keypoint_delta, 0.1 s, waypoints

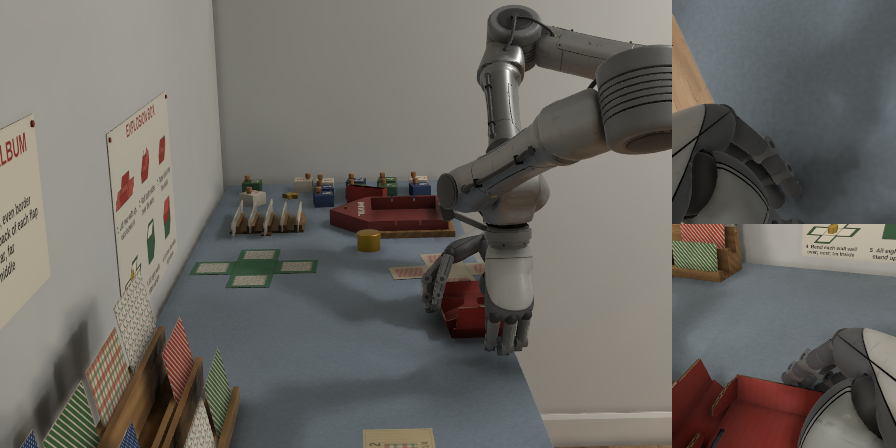R 206 556 1548, 2 83 -56, -100 0 -3, 104, tips 7 -25 127, 25 111 135, 7 117 133, -11 117 129. L 217 551 1392, -2 85 53, -3 -53 85, 17, tips 16 -34 135, 25 -67 135, 6 -68 136, -11 -67 131. Base. Camera 591, -1 26 97, 100 3 0

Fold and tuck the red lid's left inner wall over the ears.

R500500499466501500533500502t502547510i499484504m500486503r500495501 L500500499499498501499499502t500500500i500500500m500500500 B500500500
